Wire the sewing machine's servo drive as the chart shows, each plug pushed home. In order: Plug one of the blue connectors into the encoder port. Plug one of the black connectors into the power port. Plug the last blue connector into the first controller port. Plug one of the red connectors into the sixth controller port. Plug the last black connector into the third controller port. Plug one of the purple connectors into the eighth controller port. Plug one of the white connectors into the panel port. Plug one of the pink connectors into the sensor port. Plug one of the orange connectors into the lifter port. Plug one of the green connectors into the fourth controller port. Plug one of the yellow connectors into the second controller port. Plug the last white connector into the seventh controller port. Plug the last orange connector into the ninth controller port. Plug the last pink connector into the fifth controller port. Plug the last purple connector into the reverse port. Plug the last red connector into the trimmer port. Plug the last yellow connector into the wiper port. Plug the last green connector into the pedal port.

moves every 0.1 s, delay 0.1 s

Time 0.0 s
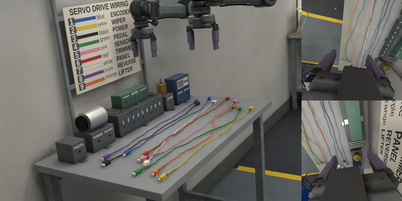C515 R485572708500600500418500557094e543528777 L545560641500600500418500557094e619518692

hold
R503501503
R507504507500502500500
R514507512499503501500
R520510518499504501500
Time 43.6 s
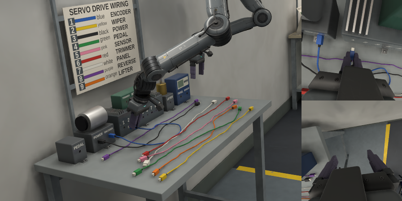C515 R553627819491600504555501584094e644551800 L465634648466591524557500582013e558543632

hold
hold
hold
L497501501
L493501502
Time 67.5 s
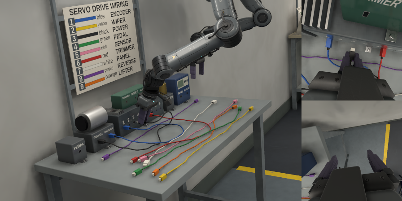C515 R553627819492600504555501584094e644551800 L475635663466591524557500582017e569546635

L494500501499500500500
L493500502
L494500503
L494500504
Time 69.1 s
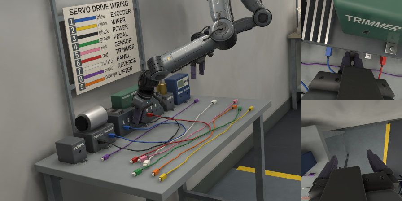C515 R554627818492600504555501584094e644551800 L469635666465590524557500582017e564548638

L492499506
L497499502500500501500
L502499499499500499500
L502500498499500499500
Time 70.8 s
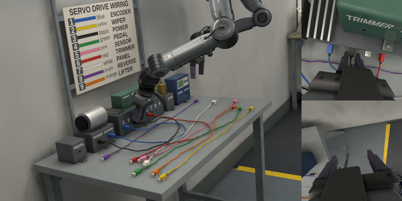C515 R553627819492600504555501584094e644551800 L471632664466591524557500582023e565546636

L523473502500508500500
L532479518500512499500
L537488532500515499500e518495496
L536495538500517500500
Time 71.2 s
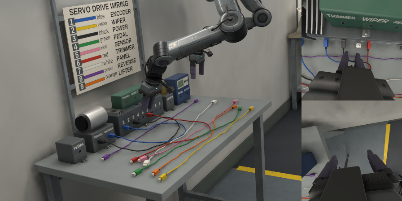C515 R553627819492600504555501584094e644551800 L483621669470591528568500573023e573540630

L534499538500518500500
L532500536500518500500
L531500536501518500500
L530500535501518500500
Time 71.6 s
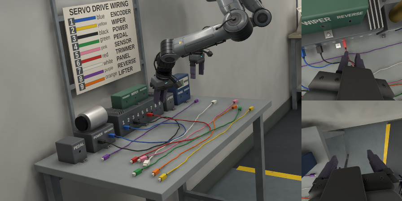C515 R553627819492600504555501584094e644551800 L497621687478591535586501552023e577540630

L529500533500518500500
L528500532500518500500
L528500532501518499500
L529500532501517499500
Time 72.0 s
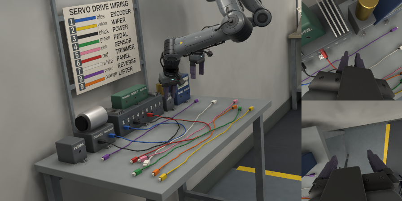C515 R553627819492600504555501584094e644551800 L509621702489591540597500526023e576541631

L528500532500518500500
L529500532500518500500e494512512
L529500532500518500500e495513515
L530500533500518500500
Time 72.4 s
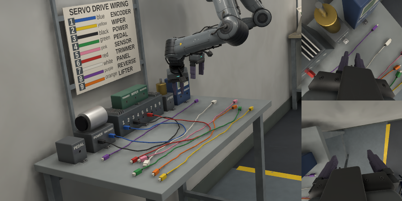C515 R553627819491600504555501584094e644551800 L521621717500591542600500499023e573545635

L530502535500517499500
L531505536500517499500
L530510537501518500500
L528516537501517500500
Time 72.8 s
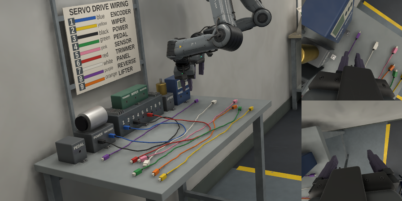C515 R553627819492600504555501584094e644551800 L534622734512591540596500471023e569552643

L522520533500514500500
L515522526500510500500
L510520519500507500500
L506515512500504500500
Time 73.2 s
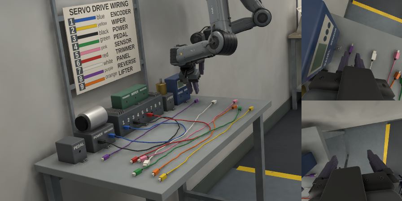C515 R553627819492600504555501584094e644551800 L542632748520591537588500453023e566558655

L503509508500502500500
L502505504
L501503502
hold
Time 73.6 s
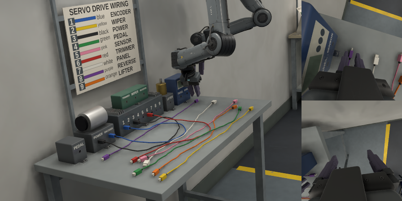C515 R553627819492600504555501584094e644551800 L543636751521591537587500450023e565560659

L500500500
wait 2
L499504500500502500500
L499509500500504500500e497502506
L499513501500505500500e497503507
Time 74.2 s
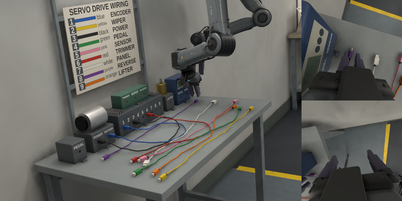C515 R553627819492600504555501584094e644551800 L543636751521591536586500449023e565560660

L500515501500504500500
L500512500
L500508500
L500504500
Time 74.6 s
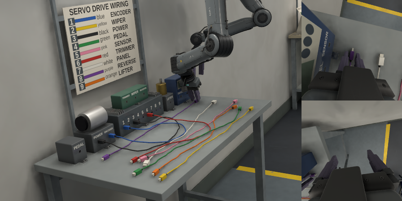C515 R553627819491600504555501584094e644551800 L543642752523591535583500445023e563561662

hold
hold
L500500499500500500477
hold
L500500500
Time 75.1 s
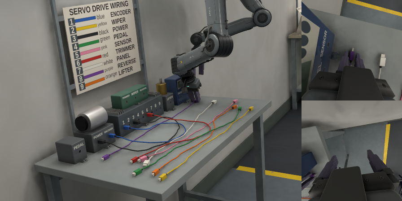C515 R553627819492600504555501584094e644551800 L543643751523591535583500445023e563561662

hold
hold
hold
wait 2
L502493497
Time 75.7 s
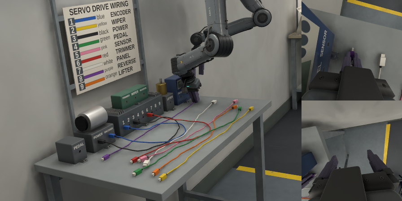C515 R553627819492600504555501584094e644551800 L543643751523591535583500445011e563561662

L503487493500499500500
L503485491500494500500
L502486490500489500500
L498488489500485500500
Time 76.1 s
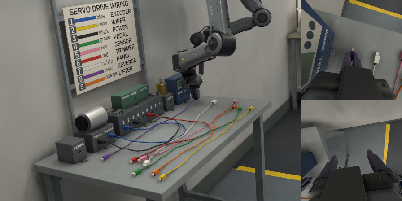C515 R553627819491600504555501584094e644551800 L544638749521591537587500450011e566560658

L493492487500483500500
L491495487500482500500
L491496488500482500500
L491497489500482500500
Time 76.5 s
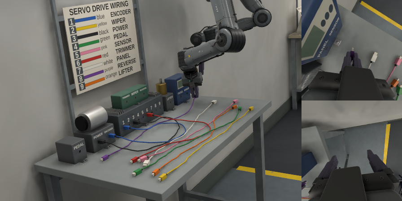C515 R553627819492600504555501584094e644551800 L542634743511591541597500475011e573556651

L491498489500482500500e521491490
L491499489500482500500
L491499489500482501500
L491499489500482501500
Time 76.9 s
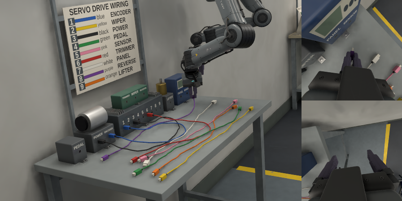C515 R553627819492600504555501584094e644551800 L538634738500591542600499503011e582552647

L491499489500482500500
L491500490500482500500
L490500490500482501500
L490499489500482501500
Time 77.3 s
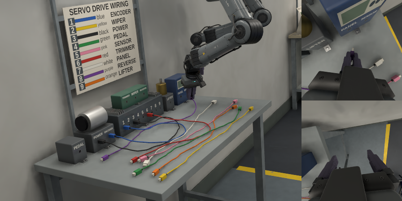C515 R553627819492600504555501584094e644551800 L534633733488591540595500530011e589548645

L490499488500482500500
L490500488500482500500
L490500488500482500500
L490500488500481500500
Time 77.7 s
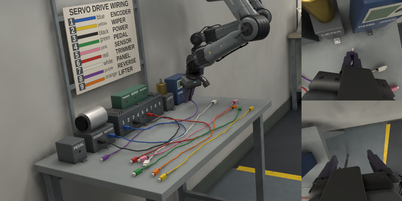C515 R553627819492600504555501584094e644551800 L530633727477591535583500556011e596546646

L489500486500482500500
L488500485499482501500
L486500482499483501500
L481500475500488500500
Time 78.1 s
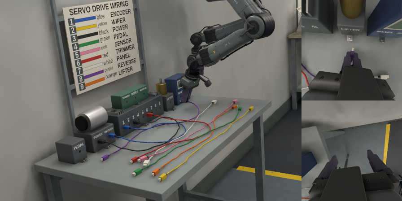C515 R553627819492600504555501584094e644551800 L525633720468591527564500577011e602545649

L474500466500494500500
L468500462500497500500
L466501465
L467502475
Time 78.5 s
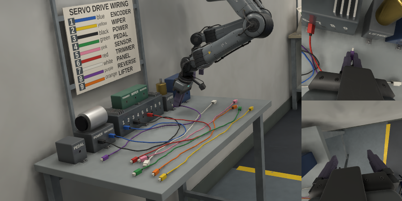C515 R553627819491600504555501584094e644551800 L514633705465591524557500582011e600544646

L470503484
L477503493
L485502500
L491501502
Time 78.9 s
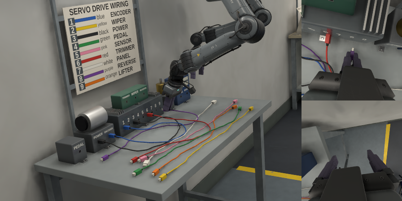C515 R553627819491600504555501584094e644551800 L502635698465591524557500582011e591546643

L495501502
hold
hold
hold
L496500500
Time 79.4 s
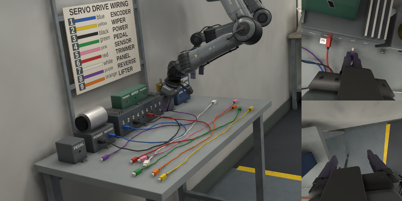C515 R553627819492600504555501584094e644551800 L500635699465591524557500582011e589548644

L492500501499500499500
L491500502
L492500503
L494500504
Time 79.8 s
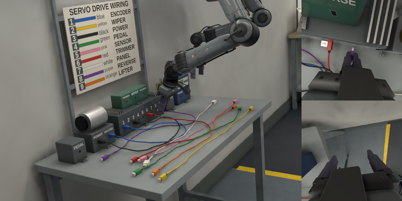C515 R553627819491600504555501584094e644551800 L497635699466591523557500582011e587549645

L495500505
L494499505
L493498505
L494498505
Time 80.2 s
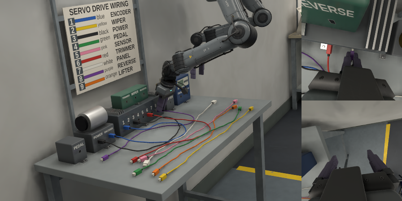C515 R553627818492600504555501584094e644551800 L495635701467592523557500582011e584551646

L494498504
hold
hold
L493499505502500503500
L491500507503500504500
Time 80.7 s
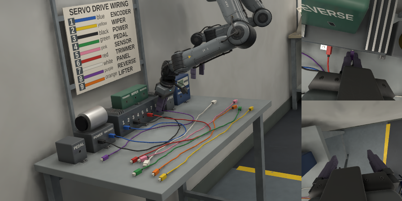C515 R554627818492600504555501584094e644551800 L495635701467592522557500582011e584551647

L489500508503500504500
L487499510503500503500
hold
L491499506
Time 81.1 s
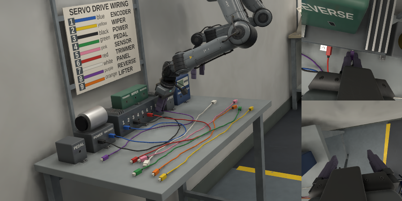C515 R554627818492600504555501584094e644551800 L494635702465590525557500582011e584551647

L496499503501500501500
L501499499499500499500
L502499498
hold
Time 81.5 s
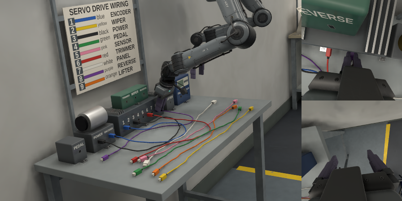C515 R553627819491600504555501584094e644551800 L494635702466591524557500582011e583551647

hold
L501500499500500500510
L502500499500500500506
hold
hold
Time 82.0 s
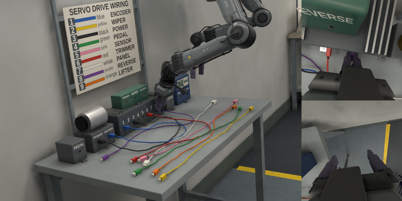C515 R553627819491600504555501584094e644551800 L494635702466591524557500582015e584551647

L502496498
L505491496
L512485493499502500500
L519478493500505500500
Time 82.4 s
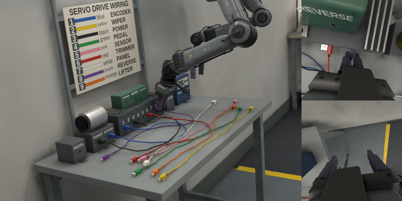C515 R553627819491600504555501584094e644551800 L495633701466591524557500582017e585550645

L526478499500510500503
L532485508500515500500
L534492515500518500505e508488489
L532496517500518500500
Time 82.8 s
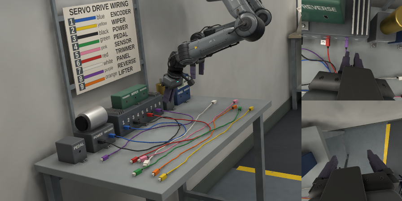C515 R553627819492600504555501584094e644551800 L507625701470591528569500573017e591543638

L529498517500518500503
L527499516500518499500
L527500516501518499500
L526500516501518500500
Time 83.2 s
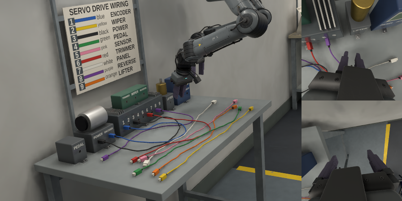C515 R553627819492600504555501584094e644551800 L520623709479591535586500551024e591540635

L526500516500518500504
L525500515500517500500
L525500515500517500500
L526500515500518500500
